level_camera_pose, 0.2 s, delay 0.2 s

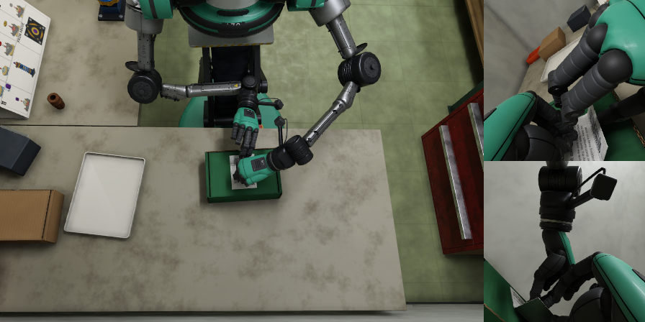R 35 991 376, -25 48 -84, 13 -84 -52, 27, tips 18 20 126, 23 62 125, 6 62 126, -10 40 66, -22 40 58. L 35 1029 322, -20 98 -5, 96 20 21, 0, tips 15 -47 122, 25 -50 125, 4 -46 123, -10 -44 54, -22 -43 49. Base. Camera 1111, 3 94 34, 100 -3 0
R509748344475548416513416448027t500500500i500500500m500500500r500500500l500500500 L509757330480598495596520521000t500500500i500500500m500500500r500500500l500500500 B500500500

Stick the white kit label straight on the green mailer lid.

R500742351475548416513416448008t493520495r500500501l501500501 L509760330481598496596519521000t503476486i495515492m499511493r500501503l501502503
